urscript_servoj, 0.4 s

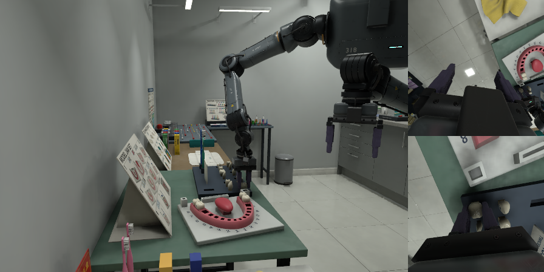R joints 8 72 -68 99 -33 -25 -119, 205 -436 45, -1 0 -100, 60 -80 0, 29. L joints 23 -10 -37 91 15 -115 24, 462 -33 299, 0 0 -100, 0 -100 0, 94. Torso joints 679. Base. Camera 1256 -12 467, -85 -50 -18, -51 86 -1
servoj([0.1463, 1.2601, -1.1881, 1.7233, -0.5780, -0.4403, -2.0744]) # right
rq_move(175) # right
servoj([0.3957, -0.1701, -0.6512, 1.5829, 0.2590, -2.0114, 0.4269]) # left
rq_move(0) # left
set_torso([0.679])
set_base([0.000, 0.000, 0.0000])

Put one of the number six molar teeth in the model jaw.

servoj([0.1548, 1.3391, -1.1679, 1.8321, -0.6236, -0.4474, -2.0159]) # right
rq_move(255) # right
set_base([0.000, 0.000, 0.0001])
